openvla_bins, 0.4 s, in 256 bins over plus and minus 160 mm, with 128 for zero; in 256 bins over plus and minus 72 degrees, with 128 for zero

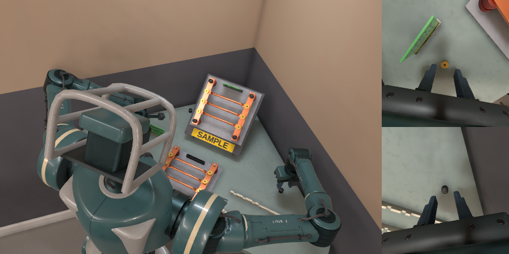R 375 232 1255, -1 61 79, 99 -10 10, 36. L -205 53 1391, -1 62 78, 2 78 -62, 38. Base. Camera 1178, 2 -62 -78

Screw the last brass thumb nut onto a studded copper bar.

128 128 128 128 128 128 83 127 129 131 128 127 127 88 128 128 128
